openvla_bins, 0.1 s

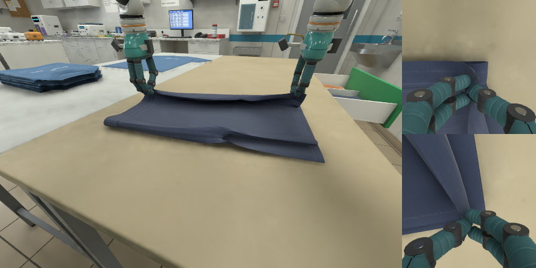R 281 -126 453, 6 75 66, 37 -63 68, 0, tips 0 -6 146, 12 4 147, -12 5 147. L -161 -139 484, 3 79 61, 37 -57 73, 0, tips 0 7 146, 12 -6 148, -12 -5 148. Base. Head 13 33. Camera 391, 0 -84 -54

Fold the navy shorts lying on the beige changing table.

129 130 133 129 128 128 0 128 128 128 128 128 128 128 128 128 129 129 132 128 128 128 0 128 128 128 128 128 128 128 128 128 128 128 128 128 128
